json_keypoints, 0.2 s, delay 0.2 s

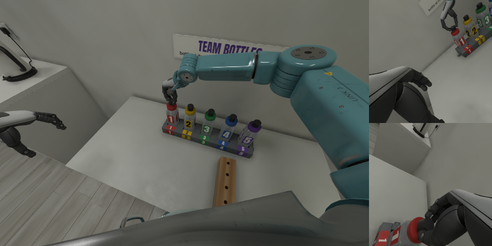R 589 -29 222, 0 1 -100, 86 51 1, 28, tips 15 25 124, 21 68 126, 3 68 125. L 397 373 293, 0 0 -100, -90 43 0, 85, tips 15 3 124, 21 -97 125, 4 -97 125. Base. Camera 127 -13 622, 61 -11 -78, -18 -98 0
{"right": {"points": [589.4, -30.7, 341.7, 568.7, -41.6, 221.6, 610.0, -17.0, 221.9], "thumb": [15.4, 25.1, 124.5], "index": [21.2, 67.9, 125.6], "middle": [3.4, 68.4, 125.2]}, "left": {"points": [397.2, 373.4, 412.7, 350.1, 395.5, 292.6, 444.6, 350.5, 292.8], "thumb": [15.2, 3.1, 124.4], "index": [21.0, -96.7, 125.5], "middle": [4.2, -96.5, 125.2]}, "base": [0.0, 0.0, 0.000]}

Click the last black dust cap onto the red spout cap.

{"right": {"points": [571.8, -40.8, 354.3, 547.0, -54.2, 234.1, 596.7, -24.5, 234.5], "thumb": [15.4, 20.3, 124.5], "index": [21.2, 73.0, 125.5], "middle": [4.4, 73.2, 125.2]}, "left": {"points": [397.1, 373.3, 412.8, 350.1, 395.4, 292.7, 444.4, 350.5, 293.0], "thumb": [15.5, 2.8, 124.8], "index": [21.0, -96.8, 125.5], "middle": [4.2, -97.1, 125.2]}, "base": [-0.1, 0.1, 0.000]}
